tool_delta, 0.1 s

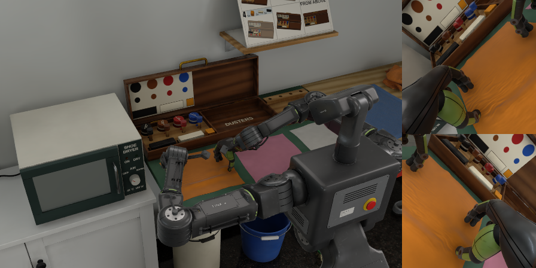R 83 1037 1316, -6 100 8, -58 -10 81, 49, tips 16 12 125, 24 76 125, 7 76 125, -10 40 66, -21 39 59. L -93 1038 1240, -2 100 9, 20 10 -97, 44, tips 15 -17 124, 23 -76 125, 6 -76 125, -10 -40 66, -21 -39 59. Base. Camera 1056, 0 57 82, 100 0 0

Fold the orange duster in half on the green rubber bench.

R497509503499500500481t499508499i500500500m500501500r500500500l500500500 L499492502501500500496t499496500i500500500m500500500r500500500l500499500 B500500500
